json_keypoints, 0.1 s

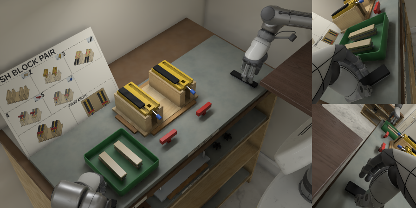R 512 -499 72, 0 0 -100, -4 100 -1, 38, tips 14 23 134, 26 77 136, 7 78 135, -11 43 71. L 538 253 41, 0 0 -100, -57 82 0, 19, tips 16 -33 134, 25 -69 135, 6 -68 135, -11 -43 71. Base. Camera -17 533 1127, 48 -47 -74, -70 -71 -1
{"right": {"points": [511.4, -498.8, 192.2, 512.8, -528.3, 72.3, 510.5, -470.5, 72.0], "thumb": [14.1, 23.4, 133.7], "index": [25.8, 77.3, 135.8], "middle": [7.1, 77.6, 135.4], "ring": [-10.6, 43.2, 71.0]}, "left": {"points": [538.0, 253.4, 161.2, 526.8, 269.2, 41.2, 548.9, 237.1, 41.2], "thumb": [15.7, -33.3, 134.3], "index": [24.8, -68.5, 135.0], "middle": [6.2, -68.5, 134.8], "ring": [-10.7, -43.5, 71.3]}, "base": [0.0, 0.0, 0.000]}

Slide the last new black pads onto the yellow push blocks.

{"right": {"points": [511.4, -498.8, 192.1, 512.8, -528.2, 72.3, 510.5, -470.7, 72.0], "thumb": [14.4, 23.2, 133.5], "index": [25.3, 76.4, 135.8], "middle": [6.3, 77.5, 135.4], "ring": [-10.6, 43.3, 70.6]}, "left": {"points": [544.0, 255.0, 165.5, 537.5, 265.3, 45.5, 549.9, 244.3, 45.6], "thumb": [19.6, -50.9, 128.9], "index": [23.8, -60.4, 132.4], "middle": [5.6, -61.2, 132.1], "ring": [-10.7, -43.5, 71.4]}}
